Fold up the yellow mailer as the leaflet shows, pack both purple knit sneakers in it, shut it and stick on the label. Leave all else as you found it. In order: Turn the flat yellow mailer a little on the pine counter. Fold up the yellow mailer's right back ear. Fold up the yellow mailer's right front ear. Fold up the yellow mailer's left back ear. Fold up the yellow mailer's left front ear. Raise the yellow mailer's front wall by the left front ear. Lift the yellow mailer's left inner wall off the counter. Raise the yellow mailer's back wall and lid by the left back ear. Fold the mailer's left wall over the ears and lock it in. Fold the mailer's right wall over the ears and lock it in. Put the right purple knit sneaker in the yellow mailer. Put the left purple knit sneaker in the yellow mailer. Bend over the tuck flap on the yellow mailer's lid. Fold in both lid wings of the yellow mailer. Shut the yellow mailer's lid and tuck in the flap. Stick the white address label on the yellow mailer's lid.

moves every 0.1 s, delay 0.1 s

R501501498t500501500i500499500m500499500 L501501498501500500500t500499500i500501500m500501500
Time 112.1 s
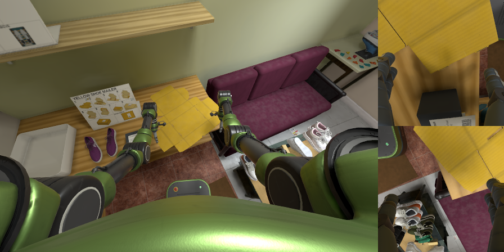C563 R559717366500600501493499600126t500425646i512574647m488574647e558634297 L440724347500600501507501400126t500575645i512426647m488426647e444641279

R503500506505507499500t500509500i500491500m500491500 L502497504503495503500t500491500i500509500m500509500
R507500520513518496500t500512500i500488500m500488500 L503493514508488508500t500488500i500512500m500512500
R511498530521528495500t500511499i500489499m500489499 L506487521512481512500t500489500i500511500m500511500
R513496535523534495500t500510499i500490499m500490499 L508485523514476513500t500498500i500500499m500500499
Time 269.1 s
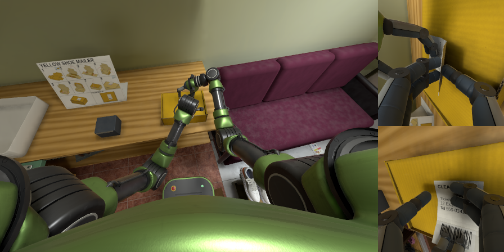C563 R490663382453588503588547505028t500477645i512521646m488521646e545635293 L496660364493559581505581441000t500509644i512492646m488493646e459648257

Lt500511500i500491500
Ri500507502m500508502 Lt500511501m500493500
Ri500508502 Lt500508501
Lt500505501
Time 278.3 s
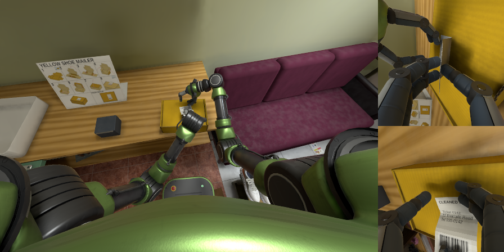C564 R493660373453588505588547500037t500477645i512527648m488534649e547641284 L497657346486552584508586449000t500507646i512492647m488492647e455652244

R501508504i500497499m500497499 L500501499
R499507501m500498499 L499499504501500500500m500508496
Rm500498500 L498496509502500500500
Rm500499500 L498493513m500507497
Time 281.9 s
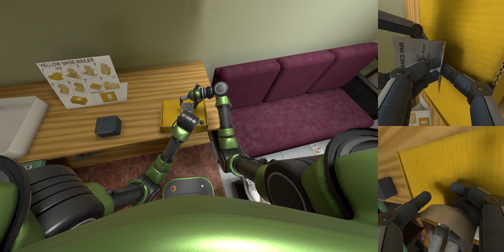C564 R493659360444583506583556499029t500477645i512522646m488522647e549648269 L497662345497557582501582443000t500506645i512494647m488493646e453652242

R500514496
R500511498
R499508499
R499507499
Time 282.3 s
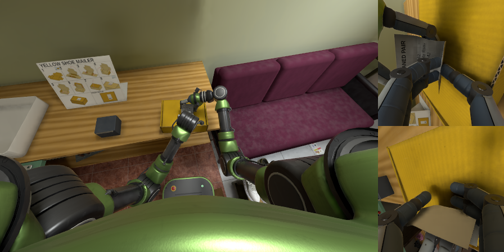C563 R493663359444583506583556499027t500477645i512521646m488520646e550648268 L497662345497557582501582443000t500506645i512494647m488493646e452652243

Rm500504501
Ri500504502
Ri500505502m500506502
Ri500506503m500507502
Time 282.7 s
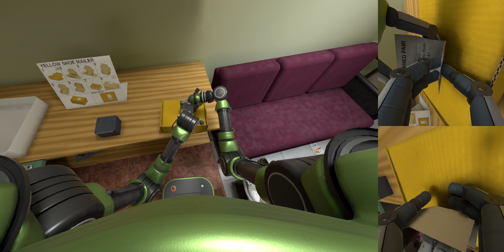C563 R494664359444583506583556499025t500477645i512519645m488519645e549648269 L496662345497557582501582443000t500506645i512494647m488493646e452652243

Ri500507503m500508502
R498501499
R498496502500499500500i500508503m500509503
R498493511i500508503m500509503
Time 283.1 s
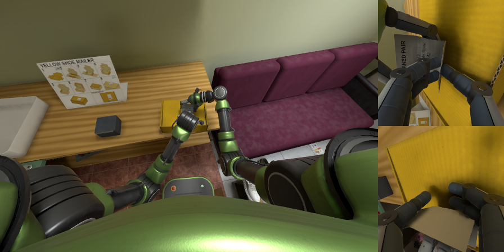C563 R494663359444583506583556499027t500477645i512520646m488520646e549648269 L496662345497557582501582443000t500506645i512494647m488493646e452652243

R499491522i500507502m500508502
R500491533i500505501
R501492540i500498499m500501500
R501493542i500496498m500496499
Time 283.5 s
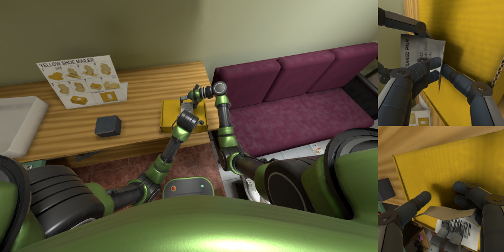C564 R493660367444583505583556500034t500477645i512527648m488528648e549644278 L497662345497557582502582443000t500506645i512494647m488493646e453652242

R501493540m500495498
R501490530i500497499m500495499
R500489519
R500491508i500499500
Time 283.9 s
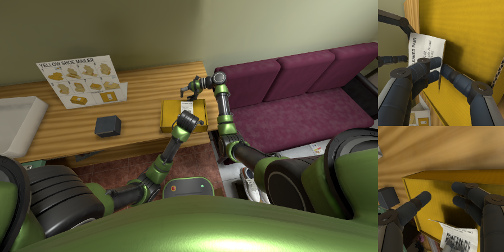C564 R494658380444583505583556500030t500477645i512523647m488524647e548638289 L497662345497558582501582443000t500506645i512494647m488493646e453652242

hold
hold
hold
hold
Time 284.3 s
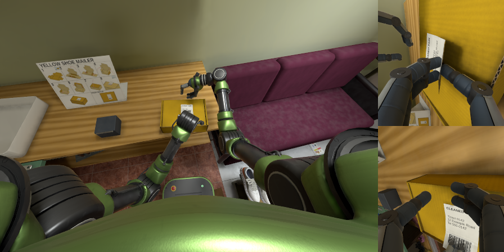C564 R494656381444583505583556500029t500477645i512523647m488523647e548637290 L497662345497557582501582443000t500506645i512494647m488493646e452652242

L500501499
hold
R499500498
hold
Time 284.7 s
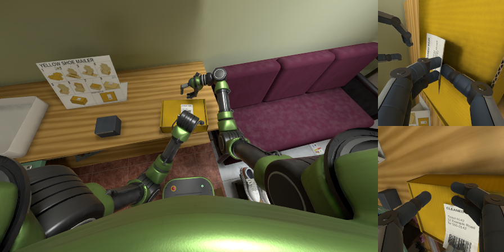C564 R494656381444583505583556500029t500477645i512523647m488523647e548637290 L497662345497557582501582443000t500506645i512494647m488493646e452652242

hold
R500499491
R501498482500500501500
R500500468
R499502457
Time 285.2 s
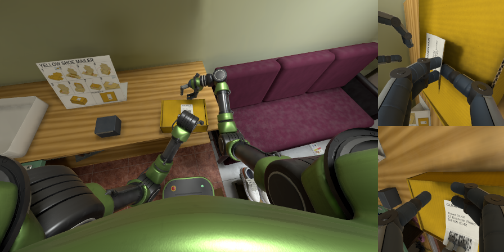C564 R494655377444582506583556500029t500477645i512523647m488523647e549640286 L497662345497557582502582443000t500506645i512494647m488493646e453652242

R498506452
R498509453
R498513463
R499515474
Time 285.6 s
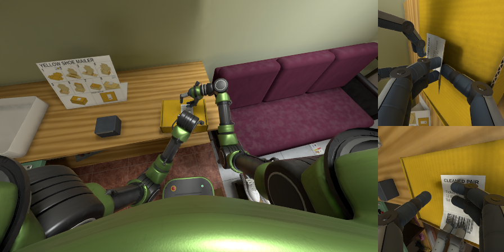C564 R493658362444582506583556500029t500477645i512523647m488523647e549647272 L497662345497557582501582443000t500506645i512494647m488493646e453652242

R500516485
R500515492
R500513496
R500511498
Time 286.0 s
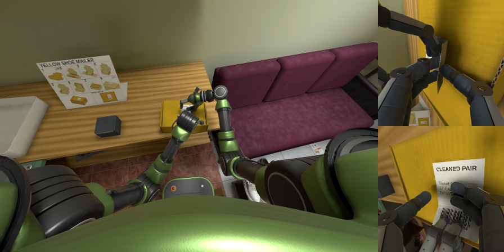C564 R493662358444582506582557500027t500477645i512522646m488519646e550648268 L496662345497558582501582442000t500506645i512494647m488493646e452652242

R499509499m500504501
Ri500502501m500507502
Ri500504501m500509503
Ri500505502m500510503
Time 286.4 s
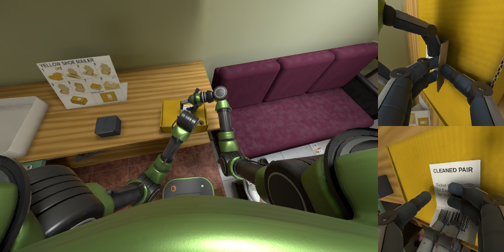C563 R494663359444583506583556500024t500477645i512519645m488516644e550648268 L496662346497558582501582442000t500506645i512493647m488493646e452652243

Ri500506502m500512504
Rm500513504 Lt500493497i500506497m500506497
Ri500507503m500514504 L500498499t500498499i500502499m500502499
Ri500508503m500515504 L500497500501501499500t500501500i500499500m500499500
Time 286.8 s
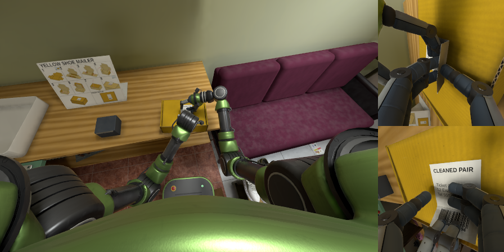C563 R493663359444583506583556500024t500477645i512519645m488517645e550648268 L496662346497558582501582442000t500507646i512493647m488493646e452652243

Rm500515504 L501496502502501499500t500501499i500498500m500497500
Ri500509503m500516504 L501496502503500499500t500502499i500496500m500496500
Rm500516504 L501495503504500500500t500502499i500495500m500495500
Ri500509503m500517504 L501495504505500500500t500508499i500490500m500490501
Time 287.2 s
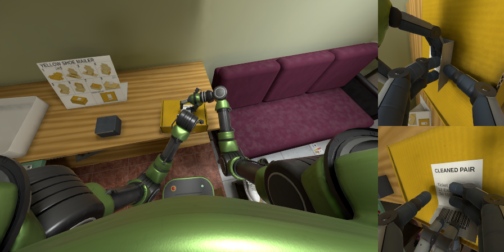C563 R493663359444583506583556500026t500477645i512520646m488519646e550648269 L497661347498555583502583445007t500513646i512490647m488489646e453652243

Ri500509503m500518503 L500495504506500500500t500508499m500493501
Ri500510503m500518503 L500495503508500500500t500506498
Rm500518503 L500495502508500500500t500504499
Rm500519503 L501494500509500501500t500501499m500499500
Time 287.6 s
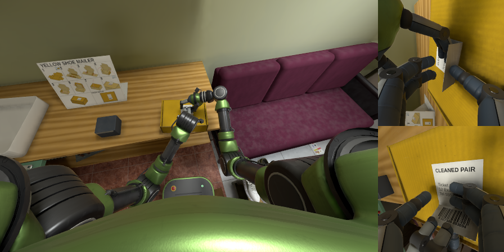C563 R493663359444582506583556500027t500477645i512521646m488520646e550648269 L496659349498548587502588452023t500523645i512482647m488483647e451653241

Ri500511502 L501492499509500501500t500499499
Rm500520503 L501491498509500500500t500496499
Ri500511503 L500490497508500500500t500492499
Ri500511503m500520503 L500489496507500500500t500489498
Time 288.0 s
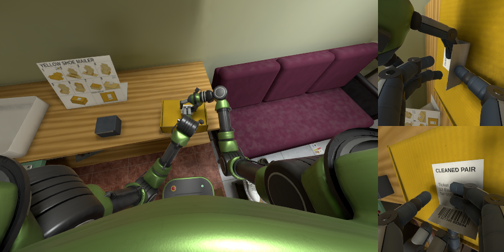C563 R493663359444582506583556500027t500477645i512521646m488520646e550648269 L497656349497540592502592461031t500530647i512482647m488482647e450653238

Rm500521503 L501488496507500500500t500485497
L501487495507500500500t500481496
Ri500512503m500522503 L501485495507500500500t500478495
L501486494506500500500t500477494
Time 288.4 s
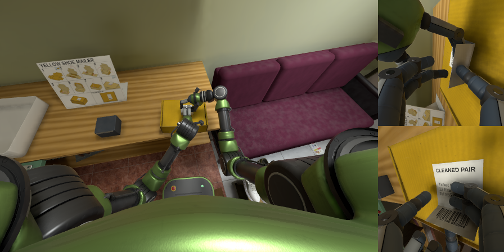C563 R493662359444583506583556500027t500477645i512524648m488518644e550648269 L496653348497533595501595467031t500530648i512482647m488482647e448653236

Rm500525505 L501488495t500476493
Ri500507501m500528506 Lt500474492
Rm500529506 Lt500473491
Ri500505500m500531506 Lt500475491
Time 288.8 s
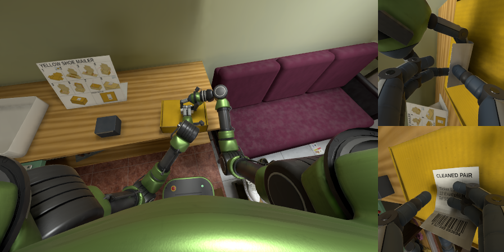C563 R493662359444583506583556500029t500477645i512525647m488520646e549648269 L497650347497529596501596471019t500518645i512482647m488482647e448653235

Rm500529504 Lt500482492
Ri500506501 Lt500487494
Ri500505501m500524502 L500501498t500502501
Lt500514506
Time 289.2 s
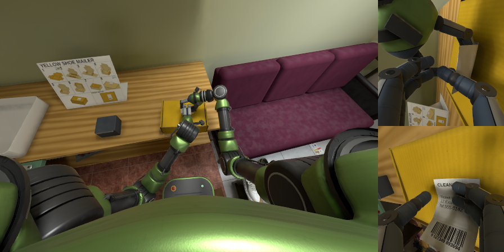C563 R493662359444583506583556500030t500477645i512524647m488524647e549648269 L497649347497529596502596471004t500503639i512482647m488482647e448653236

Lt500515506
Ri500504502 L500500499
Rm500523503 L500496498499502500500
L501491495497503500500
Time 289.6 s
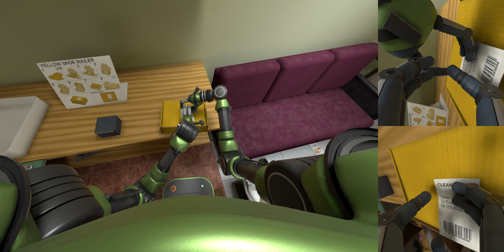C563 R493662359444583506583556500030t500477645i512524647m488523647e550648269 L497649347498529596501596471019t500518645i512482647m488482647e448653236

Ri500504501 L502491488494502500500
L503493480491501500500
Ri500504501 L504500474488500500500
L504507474487500500500
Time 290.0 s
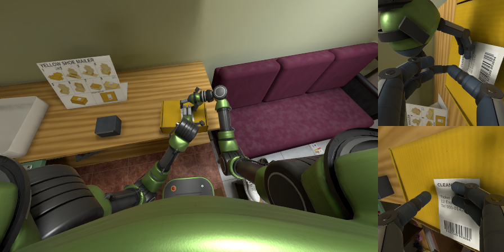C563 R493662359444583506583556500030t500477645i512524647m488523647e550648269 L497647342500538593501593462020t500519646i512482647m488482647e449653237

Ri500503501 L503515479488500500500
Rm500522503 L502518485490500500500
hold
L500507496
